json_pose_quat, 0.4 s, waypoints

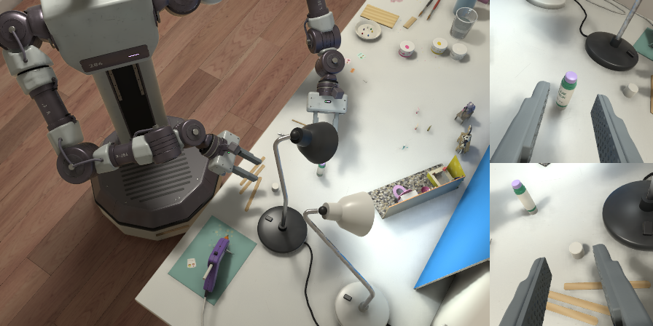R 484 289 91, 40 70 -59, 87 -50 0, 42. L 457 497 94, 84 -36 -41, -39 -92 1, 42. Camera 1123 63 1364, -46 14 -88, 31 95 -1
{"right": {"position": [0.484, 0.289, 0.091], "rotation": [0.227, -0.771, -0.447, -0.393], "gripper": 0.042}, "left": {"position": [0.457, 0.497, 0.094], "rotation": [0.114, 0.823, -0.166, 0.532], "gripper": 0.042}}

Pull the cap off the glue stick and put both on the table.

{"done": true}
